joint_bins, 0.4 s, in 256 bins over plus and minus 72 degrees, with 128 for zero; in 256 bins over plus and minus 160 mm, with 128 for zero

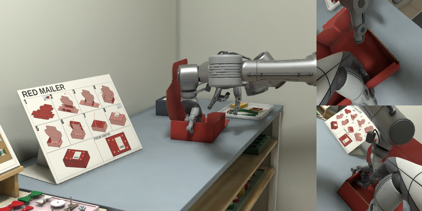R joints 63 30 -67 138 22 -106 84, 517 28 884, 23 6 -97, 94 25 24, 58, tips 10 -1 134, 16 101 137, 6 47 80, -11 43 72. L joints 83 43 -80 99 94 -71 -22, 622 88 788, 2 44 -90, 6 90 44, 2, tips 17 -36 121, 20 -59 119, 7 -48 68, -11 -47 60. Torso joints 569. Camera 222 1728 1259, 30 -93 -21, -95 -31 0

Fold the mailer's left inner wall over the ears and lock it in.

129 118 120 113 121 133 132 142 128 127 128 128 129 128 129 128 128 128 128 129 128 128 128 128 128 128 128 0 128 128 128 128 128 128 128 128 128 128 128 128 129
